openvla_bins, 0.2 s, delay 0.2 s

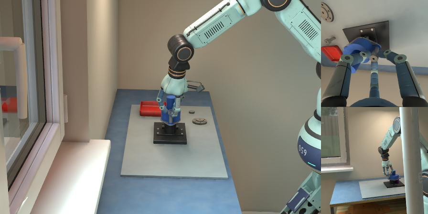R 37 13 1905, -12 82 56, -66 36 -67, 20, tips 0 -19 147, 16 9 147, -15 8 147. Base. Camera 781, 3 -94 -34

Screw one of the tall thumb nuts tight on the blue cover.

128 128 128 127 165 142 4 128 133 126 122 124 124 134 125 124 128 128 128
